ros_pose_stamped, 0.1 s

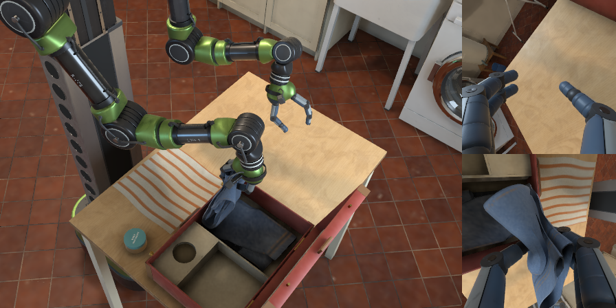R 526 -39 204, -41 0 -91, -91 0 41, 8, tips 0 -10 143, 12 15 146, -12 15 146. L 525 283 176, 66 -5 -75, -63 -58 -52, 60, tips 0 39 146, 12 -38 147, -12 -39 147. Base. Camera 971 -680 1323, -36 50 -79, 78 63 5
right_pose: {position: {x: 0.5261, y: -0.0392, z: 0.2039}, orientation: {x: 0.690, y: -0.693, z: -0.149, w: 0.148}}
right_gripper: {position: 0.0080}
right_thumb: {thumb_x: 0.0000, thumb_y: -0.0097, thumb_z: 0.1432}
right_index: {index_x: 0.0115, index_y: 0.0154, index_z: 0.1464}
right_middle: {middle_x: -0.0115, middle_y: 0.0153, middle_z: 0.1462}
left_pose: {position: {x: 0.5247, y: 0.2827, z: 0.1759}, orientation: {x: -0.828, y: 0.437, z: -0.322, w: 0.142}}
left_gripper: {position: 0.0604}
left_thumb: {thumb_x: 0.0000, thumb_y: 0.0390, thumb_z: 0.1455}
left_index: {index_x: 0.0115, index_y: -0.0384, index_z: 0.1467}
left_middle: {middle_x: -0.0115, middle_y: -0.0385, middle_z: 0.1467}
base: {forward: 0.0000, left: 0.0000, turn_left: 0.000}

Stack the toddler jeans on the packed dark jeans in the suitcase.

right_pose: {position: {x: 0.5371, y: -0.0385, z: 0.1963}, orientation: {x: 0.689, y: -0.692, z: -0.152, w: 0.152}}
right_gripper: {position: 0.0000}
right_thumb: {thumb_x: 0.0000, thumb_y: -0.0002, thumb_z: 0.1390}
right_index: {index_x: 0.0115, index_y: 0.0050, index_z: 0.1425}
right_middle: {middle_x: -0.0115, middle_y: 0.0040, middle_z: 0.1418}
left_pose: {position: {x: 0.5249, y: 0.2827, z: 0.1758}, orientation: {x: -0.828, y: 0.437, z: -0.322, w: 0.142}}
left_gripper: {position: 0.0598}
left_thumb: {thumb_x: 0.0000, thumb_y: 0.0393, thumb_z: 0.1456}
left_index: {index_x: 0.0115, index_y: -0.0382, index_z: 0.1467}
left_middle: {middle_x: -0.0115, middle_y: -0.0382, middle_z: 0.1467}
